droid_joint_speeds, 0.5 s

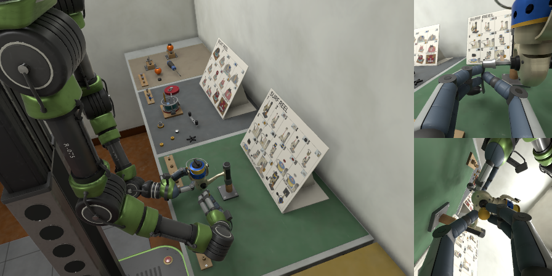R joints 18 -8 65 65 -68 -157, 365 -75 878, 0 100 0, -54 0 84, 12, tips 0 -16 145, 12 13 146, -12 14 146. L joints -75 -12 51 -120 -59 -133, 357 65 858, 97 23 1, 22 -95 -21, 0, tips 0 7 144, 12 -9 146, -12 -8 146. Torso joints 793. Base. Camera 217 -796 1725, 18 76 -62, 94 -31 -10

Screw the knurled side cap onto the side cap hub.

[0.00, 0.00, 0.00, 0.00, 0.00, 0.00, 1.00, 0.000, 0.000, 0.000, 0.000, 0.000, 0.000, 0.000, 0.000, 0.000, -0.04, 0.05, -0.04, 0.04, -0.01, -0.03, 1.00, 0.000, 0.000, 0.000, 0.000, 0.000, 0.000, 0.000, 0.000, 0.000, 0.000, 0.000, 0.000, 0.000]
